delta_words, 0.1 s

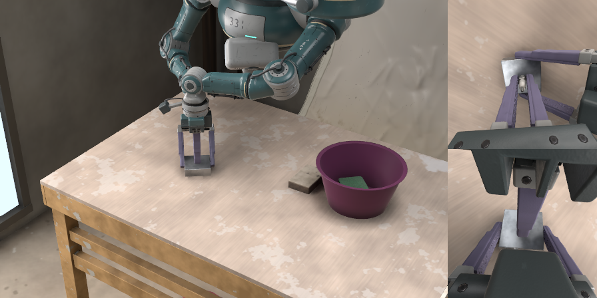R -78 1054 1612, 5 64 -76, -100 0 -7, 70. L -77 1032 1608, 0 100 0, -7 0 100, 14. Camera 1074, 0 53 85, 100 1 0

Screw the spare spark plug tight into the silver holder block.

R right 0 close 10 L up 1 cw 28 close 14
